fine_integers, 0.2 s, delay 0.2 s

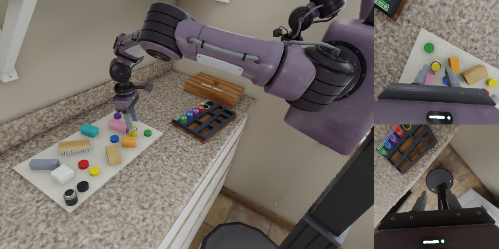R 267 -79 291, 0 0 -100, -39 -92 0, 48. L 560 343 77, -14 -11 -98, -65 76 0, 44. Base. Camera -37 670 577, 56 -59 -59, -65 -75 13
26738,-7883,29061,30750,-6289,35,4807,55977,34252,7686,10347,-27870,851,4353,0,0,0

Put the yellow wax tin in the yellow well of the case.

26761,-7834,29069,30750,-6287,35,4807,56042,34094,7649,10359,-27869,852,4353,0,2,0
